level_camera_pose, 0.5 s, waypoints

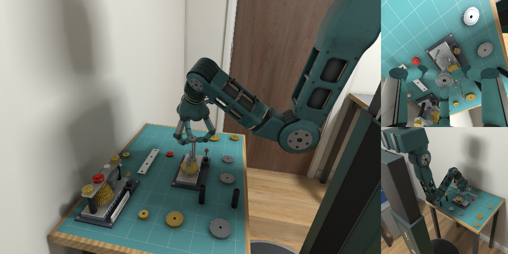R 13 358 580, -1 100 1, 28 1 -96, 28, tips 0 -23 135, 20 11 135, -19 11 135. Base. Camera 461, 1 47 88, 100 -3 0
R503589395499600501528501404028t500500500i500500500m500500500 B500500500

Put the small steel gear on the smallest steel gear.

R504590394500600500527500404013t500507496i489494493m510494493
